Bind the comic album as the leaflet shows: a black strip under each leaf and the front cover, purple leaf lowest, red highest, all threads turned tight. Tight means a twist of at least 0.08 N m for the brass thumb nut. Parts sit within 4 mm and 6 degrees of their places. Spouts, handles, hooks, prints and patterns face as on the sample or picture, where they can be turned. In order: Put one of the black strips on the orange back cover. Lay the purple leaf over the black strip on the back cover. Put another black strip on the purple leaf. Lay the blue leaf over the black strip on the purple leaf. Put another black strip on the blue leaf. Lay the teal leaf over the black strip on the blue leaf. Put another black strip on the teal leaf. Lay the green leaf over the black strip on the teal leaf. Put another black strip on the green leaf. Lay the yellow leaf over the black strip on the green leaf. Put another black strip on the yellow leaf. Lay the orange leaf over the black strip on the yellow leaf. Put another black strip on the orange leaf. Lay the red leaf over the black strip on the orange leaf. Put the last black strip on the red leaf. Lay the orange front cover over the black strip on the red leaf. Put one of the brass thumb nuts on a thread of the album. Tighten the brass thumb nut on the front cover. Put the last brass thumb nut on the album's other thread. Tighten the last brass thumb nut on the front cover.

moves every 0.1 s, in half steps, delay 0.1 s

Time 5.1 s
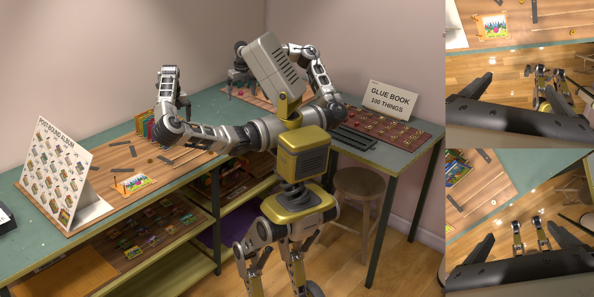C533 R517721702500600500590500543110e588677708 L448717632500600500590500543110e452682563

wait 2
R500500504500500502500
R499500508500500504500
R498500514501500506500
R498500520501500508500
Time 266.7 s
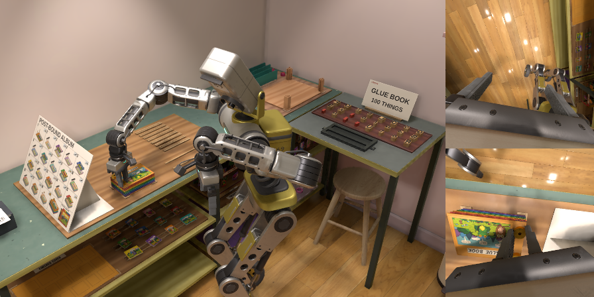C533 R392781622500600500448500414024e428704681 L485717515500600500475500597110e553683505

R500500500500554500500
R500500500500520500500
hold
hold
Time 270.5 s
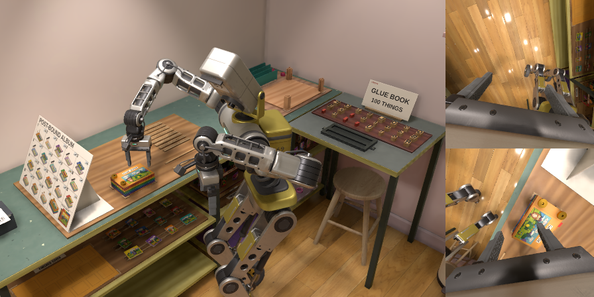C533 R410762629500600500400500506070e436685693 L485717515500600500475500597110e553683505

done
